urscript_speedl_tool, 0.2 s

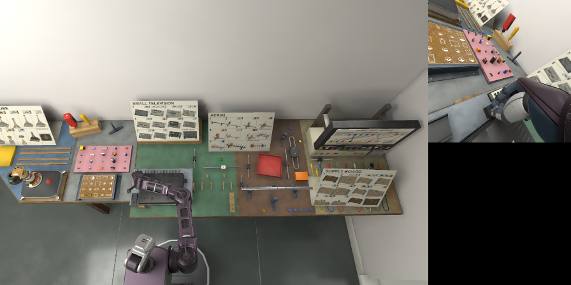R -450 1606 512, -3 100 -4, -51 2 86, 2, tips 13 32 105, 20 47 106, 6 47 105, -8 35 52, -18 33 47. Base. Camera 2472, 1 90 43, 100 -1 0

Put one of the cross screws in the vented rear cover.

speedl(in_tool([-0.001, 0.003, 0.005, 0.00, 0.00, 0.00]), a=5)
rq_move(255)
set_thumb([0.000, 0.000, 0.000])
set_index([0.000, 0.000, 0.000])
set_middle([0.000, 0.000, 0.000])
set_ring([0.000, 0.000, 0.000])
set_little([0.000, 0.000, 0.000])
set_base([0.000, 0.000, 0.00])
